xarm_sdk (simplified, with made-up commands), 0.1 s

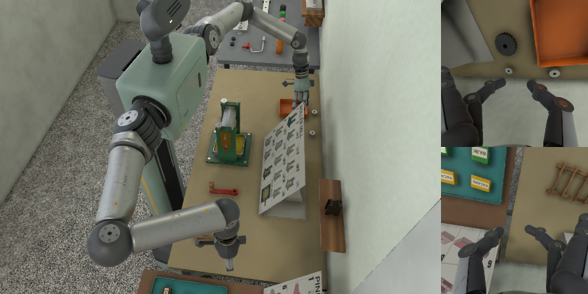R 391 -369 198, 0 0 -100, -46 89 0, 36, tips 0 -28 145, 23 102 129, 0 26 147, -23 102 129. L 470 470 125, 28 -29 -92, 12 96 -27, 36, tips 0 31 144, 23 -103 129, 0 -23 146, -23 -103 129. Base. Camera 559 -731 1277, -26 57 -78, 93 36 -5
right.set_servo_cartesian([391.1, -368.5, 198.4, -179.8, -0.1, -152.5])
right.set_gripper_position(243)
right.move_thumb(0.0, -27.7, 145.1)
right.move_index(23.0, 102.4, 129.3)
right.move_middle(0.0, 26.0, 146.9)
right.move_ring(-23.0, 102.4, 129.3)
left.set_servo_cartesian([469.8, 469.5, 124.7, -163.8, 17.4, 178.1])
left.set_gripper_position(245)
left.move_thumb(0.0, 31.3, 144.5)
left.move_index(23.0, -102.9, 128.9)
left.move_middle(0.0, -22.8, 145.5)
left.move_ring(-23.0, -102.6, 129.2)
base.move(0.0, 0.0, 0.0)

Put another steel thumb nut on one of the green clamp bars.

right.set_servo_cartesian([390.9, -368.6, 198.4, -179.8, -0.1, -152.5])
right.move_thumb(0.0, -27.8, 144.5)
right.move_index(23.0, 102.4, 129.4)
right.move_middle(0.0, 26.0, 146.3)
right.move_ring(-23.0, 102.3, 129.6)
left.set_servo_cartesian([474.4, 467.4, 120.3, -167.7, 18.7, 171.6])
left.set_gripper_position(266)
left.move_thumb(0.0, 29.6, 145.3)
left.move_index(23.0, -103.1, 129.0)
left.move_middle(0.0, -27.7, 147.0)
left.move_ring(-23.0, -103.3, 129.0)
